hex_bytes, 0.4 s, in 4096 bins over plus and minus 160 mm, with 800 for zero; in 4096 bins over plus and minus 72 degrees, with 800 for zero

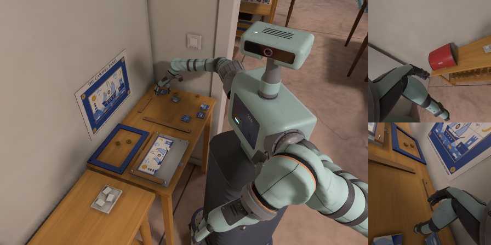R -129 1025 1319, 0 100 -1, -95 0 -31, 60, tips 13 3 105, 18 75 105, 4 75 105. L 69 516 220, 0 100 0, 95 0 31, 81, tips 13 10 103, 18 -89 104, 3 -90 105. Base. Camera 1092, 0 70 72, 100 0 0

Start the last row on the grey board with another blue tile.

47878381E8027FCB04420800800800800800800800800800800800800800800800000800800800800800800800800800800800800
